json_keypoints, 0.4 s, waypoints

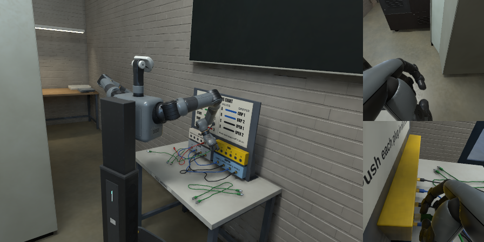R 545 -313 148, 42 -17 -89, -62 -77 -15, 0, tips 12 35 107, 25 56 109, 6 45 63, -14 43 56. L 369 418 224, 24 44 -86, 97 -4 24, 8, tips 17 -29 107, 25 -64 108, 6 -43 74, -13 -40 67. Base. Camera -935 -929 807, 81 51 -27, 55 -84 6
{"right": {"points": [494.3, -292.9, 254.5, 551.3, -305.6, 149.2, 538.9, -321.0, 146.2], "thumb": [12.2, 35.0, 107.3], "index": [24.8, 56.1, 108.9], "middle": [5.6, 44.7, 63.3], "ring": [-13.6, 43.2, 56.4]}, "left": {"points": [341.1, 364.5, 327.5, 382.8, 417.1, 227.1, 356.0, 418.3, 220.4], "thumb": [17.1, -29.3, 107.4], "index": [25.5, -63.5, 108.4], "middle": [5.6, -43.3, 74.5], "ring": [-13.1, -39.9, 66.7]}, "base": [0.0, 0.0, 0.000]}

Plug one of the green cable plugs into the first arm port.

{"right": {"points": [504.5, -294.8, 254.9, 561.2, -306.2, 149.2, 549.0, -321.7, 146.2], "thumb": [20.7, 53.4, 96.3], "index": [23.6, 36.8, 95.3], "middle": [5.6, 44.3, 64.1], "ring": [-13.5, 42.2, 57.2]}, "left": {"points": [344.6, 363.4, 326.7, 387.0, 415.7, 226.4, 359.7, 417.0, 219.5], "thumb": [16.6, -28.7, 107.7], "index": [25.6, -63.5, 108.4], "middle": [5.6, -43.3, 74.6], "ring": [-13.0, -39.8, 67.3]}}
